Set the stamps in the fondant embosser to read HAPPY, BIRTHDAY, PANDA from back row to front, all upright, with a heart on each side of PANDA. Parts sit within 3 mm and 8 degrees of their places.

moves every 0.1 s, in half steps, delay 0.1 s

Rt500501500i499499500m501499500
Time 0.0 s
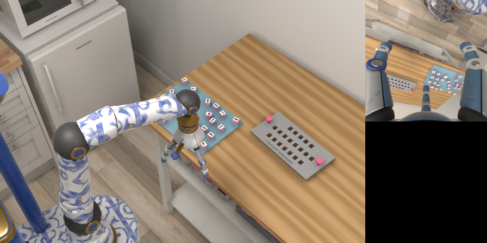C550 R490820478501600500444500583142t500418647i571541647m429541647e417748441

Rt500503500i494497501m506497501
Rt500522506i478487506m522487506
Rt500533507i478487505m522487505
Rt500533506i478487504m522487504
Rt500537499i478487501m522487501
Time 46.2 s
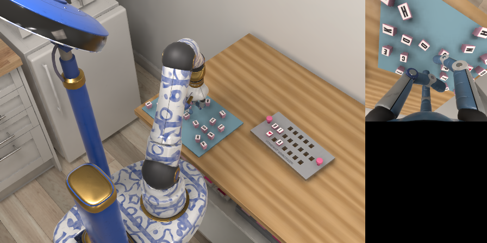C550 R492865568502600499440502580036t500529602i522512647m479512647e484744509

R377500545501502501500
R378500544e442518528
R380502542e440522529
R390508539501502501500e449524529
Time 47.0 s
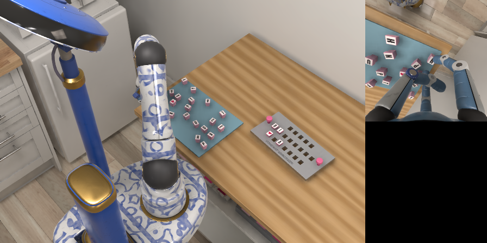C550 R449867583501600499442501582036t500529602i522512647m479512647e463753521

R497500500501500501500
R500500500
hold
hold
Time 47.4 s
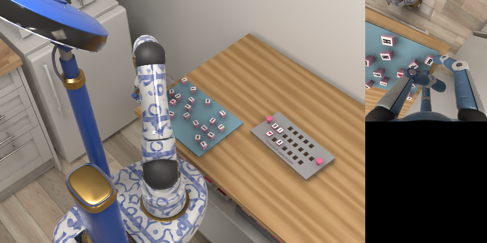C550 R448868583500600500442500582036t500529602i522512647m479512647e462753521

R500502497
R499506496
R500510497
R500512500
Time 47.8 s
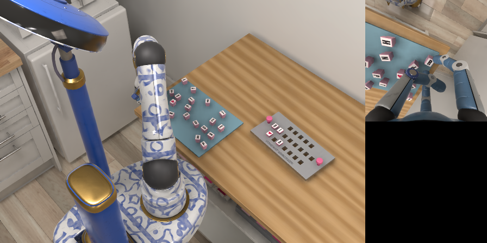C550 R448869583500600500442500582036t500529602i522512647m479512647e462753522

R500512500
R500510500
R500510500
R500510500
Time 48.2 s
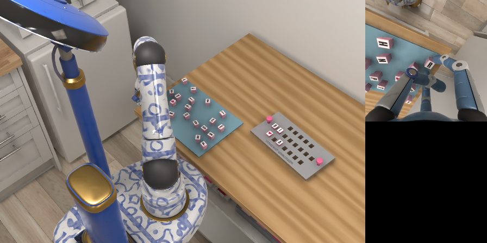C550 R448871583500600500442500582036t500529602i522512647m479512647e462755523

hold
hold
hold
Ri497498499m503499500
Ri495497501m505498501
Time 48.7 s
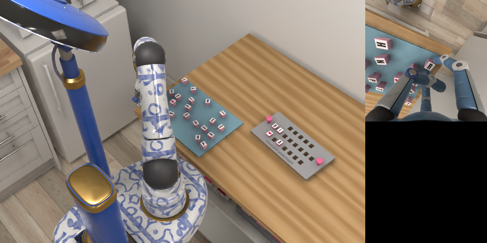C550 R448872583500600500442500582036t500529602i522512647m479512647e462755523

hold
Ri495497501m505497501
Ri495497500m505497500
Ri495498500m505497500
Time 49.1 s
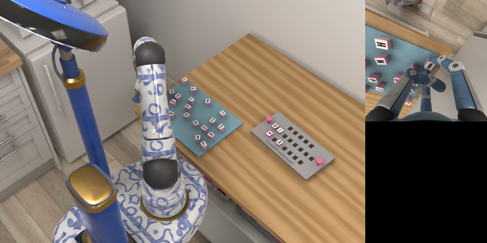C550 R448872583500600500442500582030t500529602i518510649m482510648e462755523

Ri494499500m505498500
Ri494500500m506499500
Ri493500500m506500500
Ri492500499m508500499
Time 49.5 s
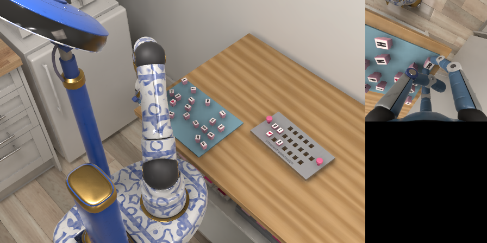C550 R448872583500600500442500582029t500529602i517509650m483509650e462755523

R501502499
hold
R501498499
R500474500
R501450499499502501500
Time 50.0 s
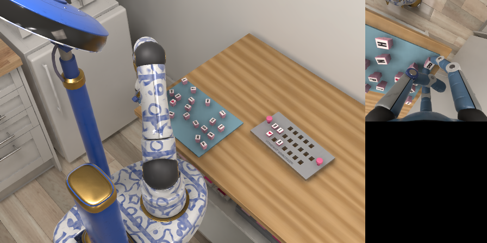C550 R448872583500600500442500582029t500529602i517510651m483509651e462755523

R507450496500506500500
R519468494500514500500
R546482486500532500500
R577488475500552500500
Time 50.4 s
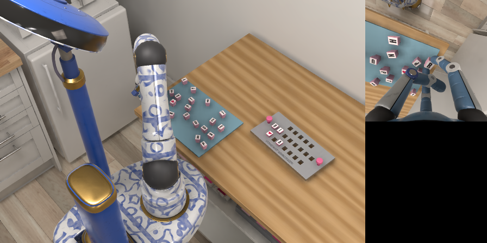C550 R450863582500600500447500585029t500529602i517510651m483509651e463750519

R601494467499570501500
R616498465499580501500
R623500461500584500500
R622500459500584500500
